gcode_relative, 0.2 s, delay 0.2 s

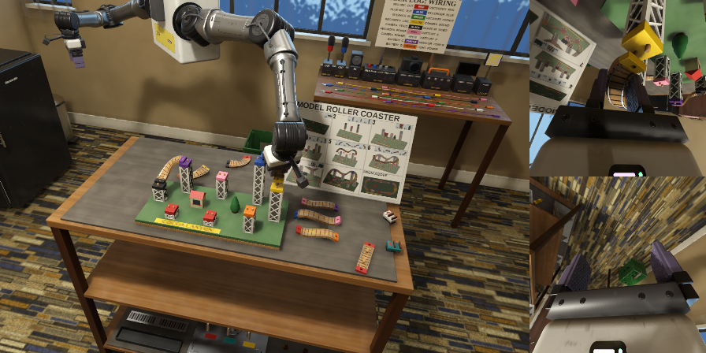R 385 -339 207, 0 0 -100, 0 -100 0, 94. L 62 778 193, -20 -44 -88, 97 -23 -10, 32. Base. Camera 604 1459 782, -48 -66 -58, -83 55 6

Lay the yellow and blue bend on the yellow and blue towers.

T2 G91 G1 X0.2 Y-0.9 Z-2.3 A-0.5 B-0.3 C0.3 S0.0
